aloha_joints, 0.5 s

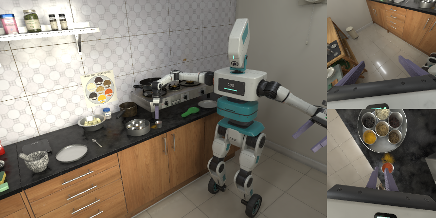R joints 90 76 -90 96 -93 89 66, 442 -465 111, 4 -4 -100, -72 -69 0, 23. L joints -35 56 75 102 105 -97 128, 333 528 232, 60 -42 -68, -63 -78 -8, 128. Torso joints 374. Base. Camera 1439 749 849, -61 -69 -40, -73 68 -6
[-0.607, 0.979, 1.310, 1.772, 1.834, -1.690, 2.240, 1.00, 1.567, 1.331, -1.566, 1.671, -1.618, 1.547, 1.144, 0.18, 0.374, 0.000, 0.000, 0.000]

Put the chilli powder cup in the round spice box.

[-0.607, 0.979, 1.310, 1.772, 1.834, -1.690, 2.241, 1.00, 1.559, 1.341, -1.566, 1.688, -1.608, 1.553, 1.186, 0.18, 0.374, 0.000, 0.000, 0.000]
